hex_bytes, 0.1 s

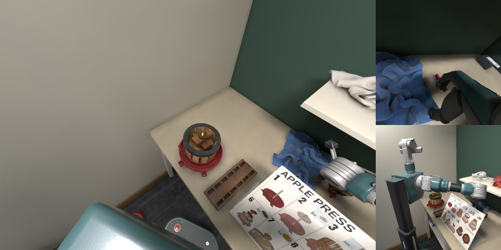R 554 618 177, 0 98 19, 98 3 -17, 52, tips 15 13 124, 24 81 125, 6 81 125, -10 40 66, -22 39 60. Base. Camera 692, 0 80 60, 100 0 0

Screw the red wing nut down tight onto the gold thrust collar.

7E190183E7C18168BE751800800800800800800800800800800800800800800800800800800
